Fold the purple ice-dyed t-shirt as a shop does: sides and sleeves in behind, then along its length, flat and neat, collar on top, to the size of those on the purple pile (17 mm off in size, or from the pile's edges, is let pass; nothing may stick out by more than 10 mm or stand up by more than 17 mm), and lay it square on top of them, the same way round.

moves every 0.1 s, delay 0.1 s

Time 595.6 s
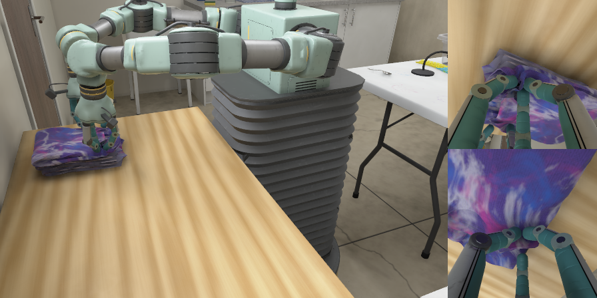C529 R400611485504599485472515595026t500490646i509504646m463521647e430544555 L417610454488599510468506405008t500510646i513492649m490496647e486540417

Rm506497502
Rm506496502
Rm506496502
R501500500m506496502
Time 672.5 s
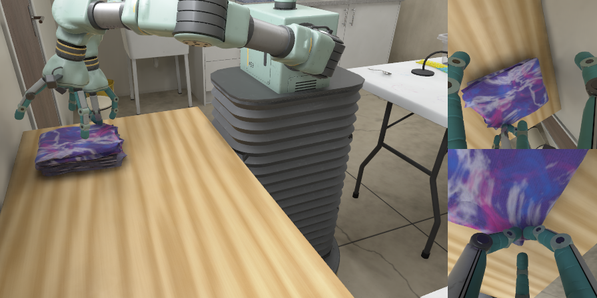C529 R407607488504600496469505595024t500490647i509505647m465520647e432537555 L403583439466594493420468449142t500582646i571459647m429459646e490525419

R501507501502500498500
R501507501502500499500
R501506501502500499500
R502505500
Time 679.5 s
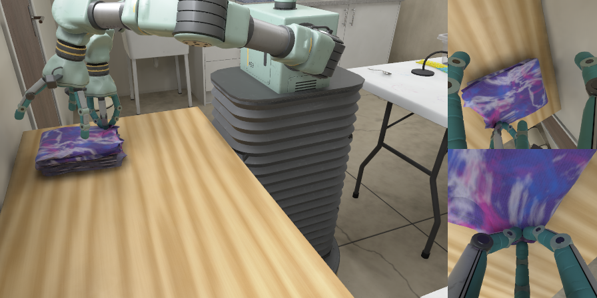C529 R410611489499600491470508595009t500490647i509505647m484509646e430539561 L403583439466594493420468449142t500582646i571459647m429459646e490525419

Rm491506501
Rm491506501
Rm490506501
Rm493504500
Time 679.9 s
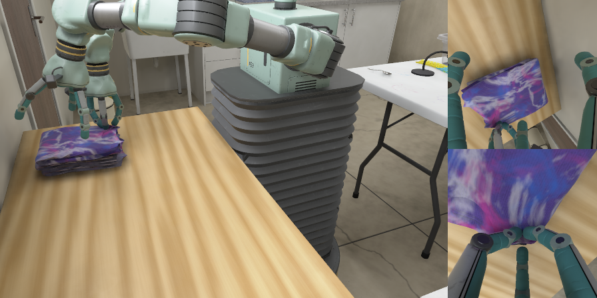C529 R410611489499600491470508595017t500490647i509505647m474515646e430539561 L403583439466594493420468449142t500582646i571459647m429459646e490525419

hold
hold
hold
R501496500
R501492500
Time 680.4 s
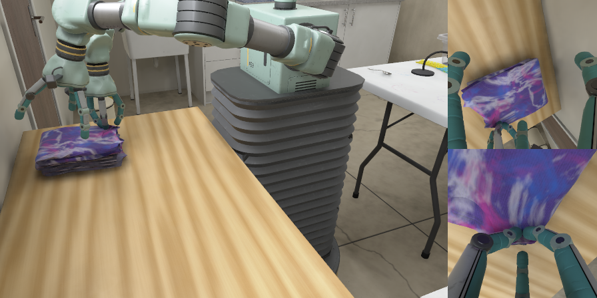C529 R410611489499600491470508595022t500491647i509505647m468519647e430539561 L403583439466594493420468449142t500582646i571459647m429459646e490525419

R501489500
R501488501
R501487501
R501487501
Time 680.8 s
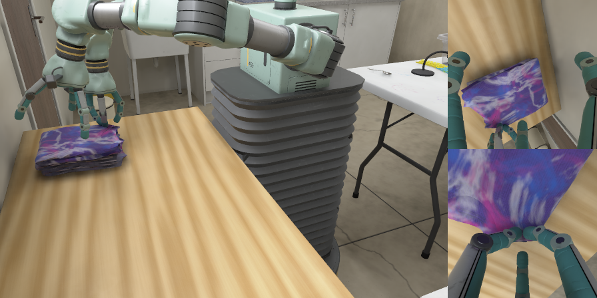C529 R410608489499600491470508595022t500490647i509505647m467519646e431537561 L403583439466594493420468449142t500582646i571459647m429459646e490525419

hold
hold
hold
R501494501500504500500t500496500i505502500m506496501
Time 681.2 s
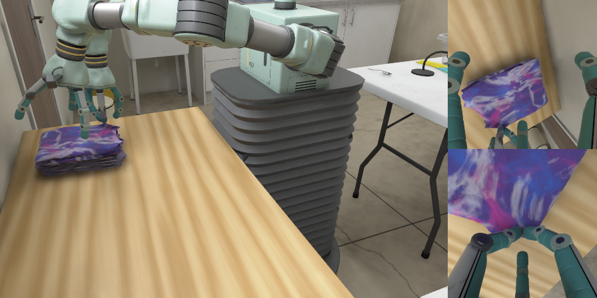C529 R410605489499600491470508595022t500490647i509505647m467519646e431535561 L403583439466594493420468449142t500582646i571459647m429459646e490525419

R501489502500508500500t500483500i514508500m510494500
R501484502499512501500t500476500i521512500m502499500
R501484503499514501500t500473500i525515500m491505500
R501484503499515501500t500472500i526515500m481511500
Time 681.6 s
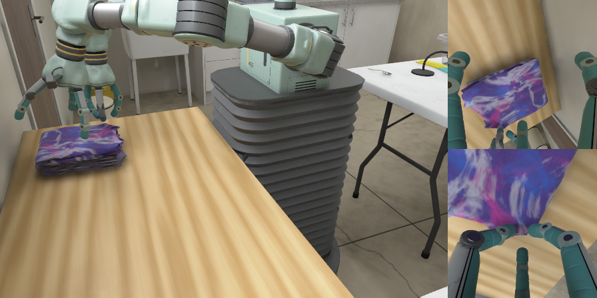C529 R410603489498600491477508597035t500476647i519511647m474515647e431534562 L403583439466594493420468449142t500582646i571459647m429459646e490525419

R500484504499515501500t500472500i525515500m477513500
R500484504499514501500t500472499i525514499m476514499
R499484505499514500500t500472499i525514499m475514499
R499484505500515500500t500477499i522512499m478512499
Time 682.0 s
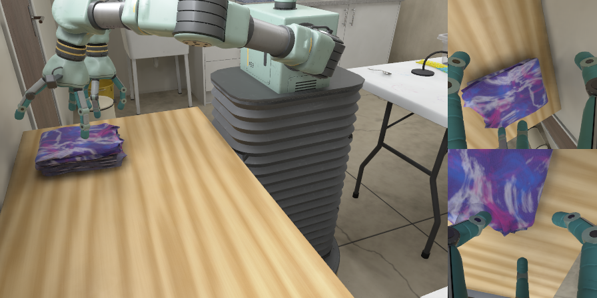C529 R410597490495599490495509599099t500441647i549529647m451529647e432531564 L403583439466594493420468449142t500582646i571459647m429459646e490525419

R499484505500516500500t500486500
R500485505499516501500t500495500
R500486506499515501500t500498500i501501500m499501500
R500486506499515501500
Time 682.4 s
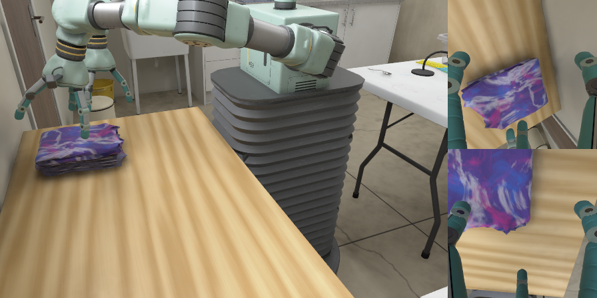C529 R409592492493599491513510599142t500419647i571541646m429541646e433528565 L403583439466594493420468449142t500582646i571459647m429459646e490525419

R499486506500515501500
R499487505500514500500
R499488505499513500500
R499489505499513500500
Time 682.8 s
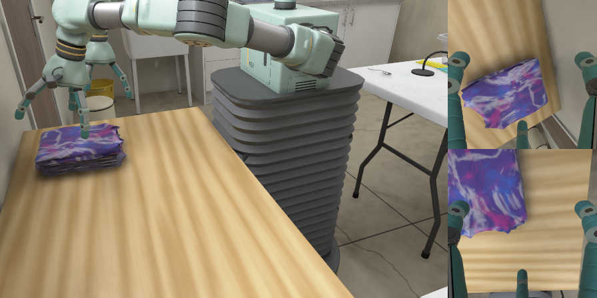C529 R408588494490599492531511594142t500417647i571541646m429541646e433525567 L403583439466594493420468449142t500582646i571459647m429459646e490525419

R500489505499512501500
R500490505500511501500
R500491504500509501500
R500494503500506500500
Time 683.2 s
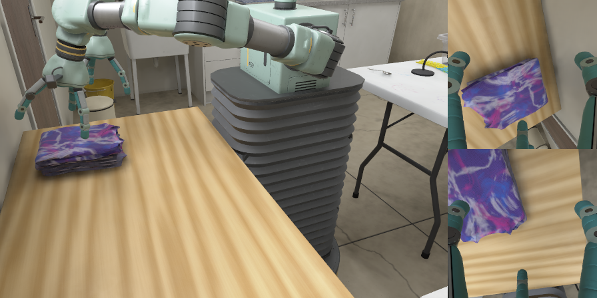C529 R408584495489599492545512589142t500417647i571541646m429541646e434523568 L403583439466594493420468449142t500582646i571459647m429459646e490525419

hold
R501498501500501500500
hold
hold
R501501499500498500500t500505500i496498500m504498500
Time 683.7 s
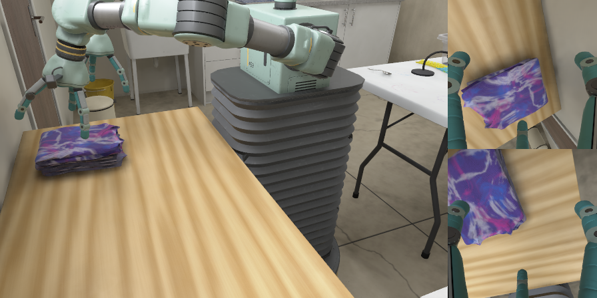C529 R407583496488599493550512586142t500417647i571541646m429541646e434522568 L403583439466594493420468449142t500582646i571459647m429459646e490525419

R501504498500495500500t500513500i489494500m511494500
R501507498500492500500
R501508498500491500500t500510500i490494500m510494500
R501508498500490500500t500506500i490494500m510494500
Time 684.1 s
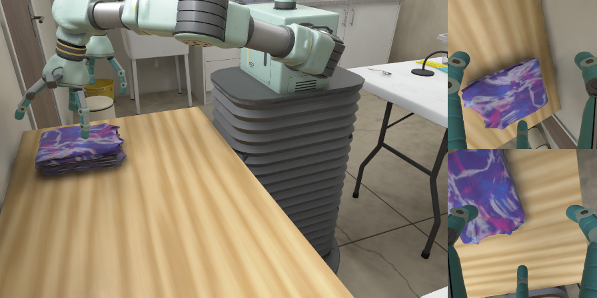C529 R407585495489599492544512589124t500430647i561535647m439535647e434523568 L403583439466594493420468449142t500582646i571459647m429459646e490525419

R501509497501489500500t500505500i490494500m510494500
R501510497501489499500t500505500i490494500m510494500
R501510496501488499500t500506500i490494500m510494500
R501510496500487500500t500508500i490494500m510494500
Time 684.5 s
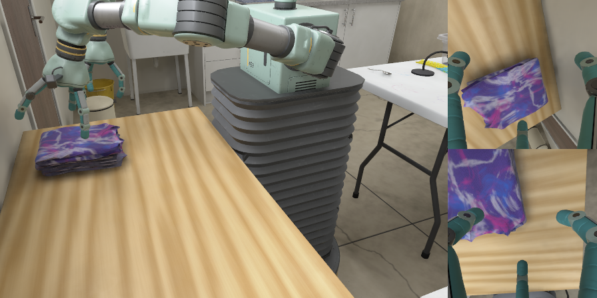C529 R407589494491599492532511594102t500437647i549528647m451528647e433525567 L403583439466594493420468449142t500582646i571459647m429459646e490525419

R501511496500486500500t500509500i490494500m510494500
R501512496500486500500t500509500i491495500m509495500
R501512496501486499500t500509500i496498500m504498500
R501512496501486500500t500508500i497498500m503498500
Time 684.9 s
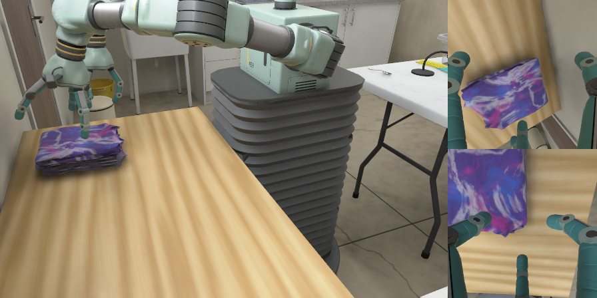C529 R407593492492599491516510598078t500447647i538522647m462522647e432528566 L403583439466594493420468449142t500582646i571459647m429459646e490525419

R501512496500486500500t500510500i498499500
R500512496500487500500t500504499i491495498m509495498
R500511497500487499500t500502500i499499500m501500500
R501511497501487499500t500506499i494497499m506497499
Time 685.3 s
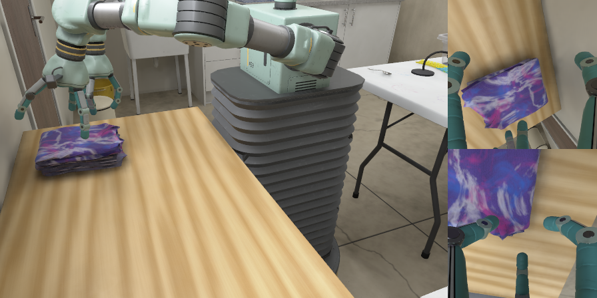C529 R407598491494599490500510600064t500456646i533519646m467519646e432531564 L403583439466594493420468449142t500582646i571459647m429459646e490525419

R501511497501487500500t500503500i503502501m497502501
R501511496500487500500
R500510496500488500500
R501509497500489500500i502501500
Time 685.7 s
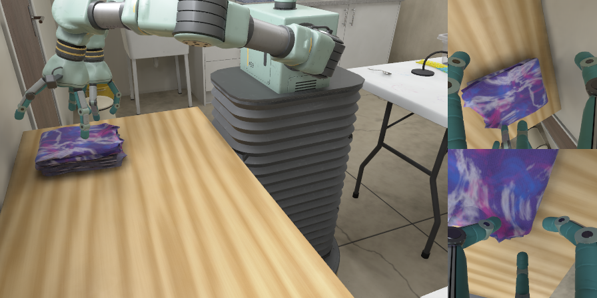C529 R407602489497599490484509598064t500459646i534520647m466520647e431534562 L403583439466594493420468449142t500582646i571459647m429459646e490525419

R501508498501491500500
R501507498500492500500
R501505498500493500500
R501503499500495500500
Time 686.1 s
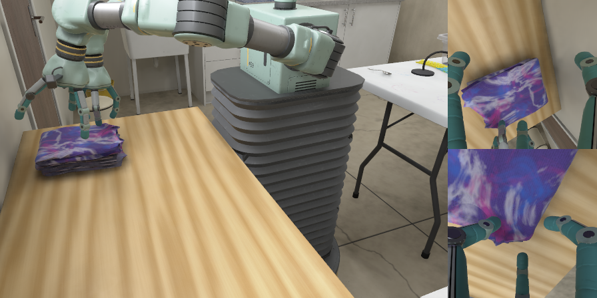C529 R407605488498600491473509596066t500459646i536521647m465521647e431536560 L403583439466594493420468449142t500582646i571459647m429459646e490525419

hold
hold
hold
Rt500510500i491495500
Rt500507504i494497503
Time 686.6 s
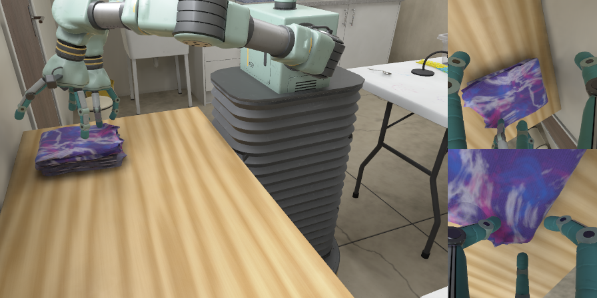C529 R407606488498600491469508595066t500459646i535521647m465521647e431536560 L403583439466594493420468449142t500582646i571459647m429459646e490525419

Rt500507504i494497503
Rt500508503i494496502
Rt500513500i493496501
Rt500515498i492495500
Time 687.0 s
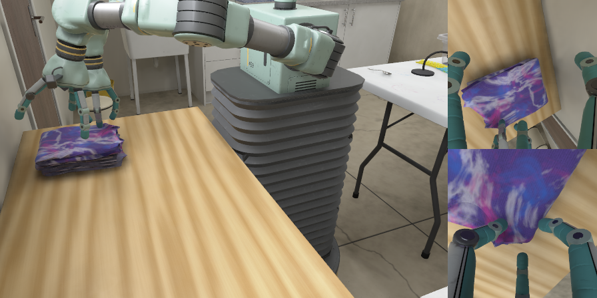C529 R407606488498600491470508595052t500470650i528516650m465521647e431536560 L403583439466594493420468449142t500582646i571459647m429459646e490525419

Rt500516497i491495500
Rt500512497i491494499
Ri490494498
Ri490494497
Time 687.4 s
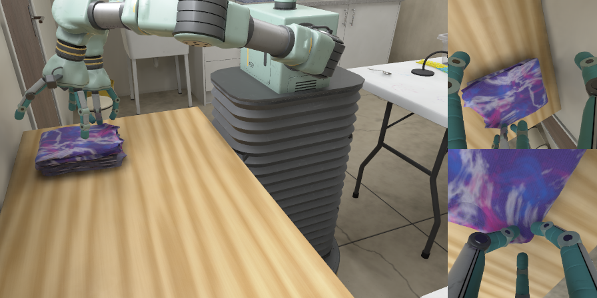C529 R407606488498600491470508595033t500488647i518510649m465521647e431536560 L403583439466594493420468449142t500582646i571459647m429459646e490525419

hold
hold
R501501500
R501503500
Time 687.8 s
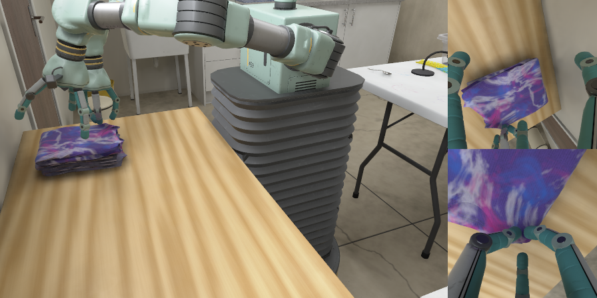C529 R407606488498600491470508595025t500490647i510505647m465521647e431536560 L403583439466594493420468449142t500582646i571459647m429459646e490525419

R501506501
R501507501i499500500
R501508501
R501508501
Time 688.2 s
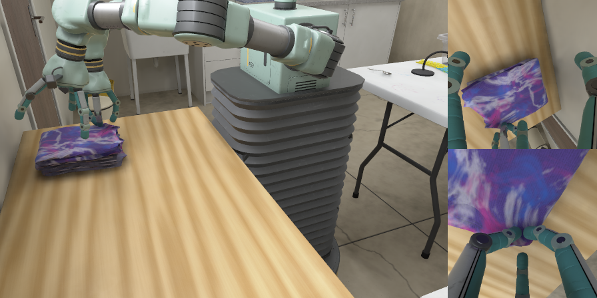C529 R407608488498600491470508595025t500490647i509505647m465521647e431538560 L403583439466594493420468449142t500582646i571459647m429459646e490525419

R501507501
R501505501
R501503501
hold
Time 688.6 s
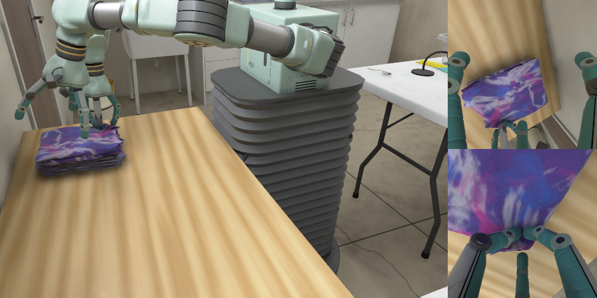C529 R407611488498600491470508595025t500490647i509505647m465521647e430539560 L403583439466594493420468449142t500582646i571459647m429459646e490525419

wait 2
Rt500506498i495497498m507496502
Rm509495500
Ri496498498m511493499
Rm512493497
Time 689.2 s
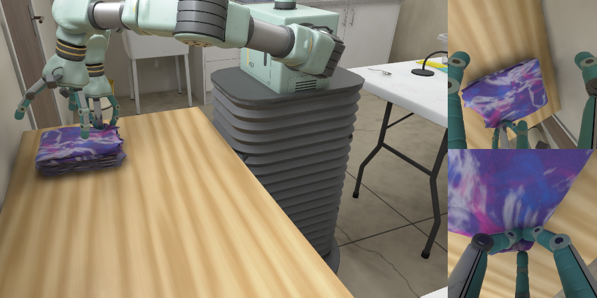C529 R407611488498600491469508595017t500493646i506503646m469518648e430540560 L403583439466594493420468449142t500582646i571459647m429459646e490525419

Rm511493497
Rm511494498
Rm510494498
Rm510495497
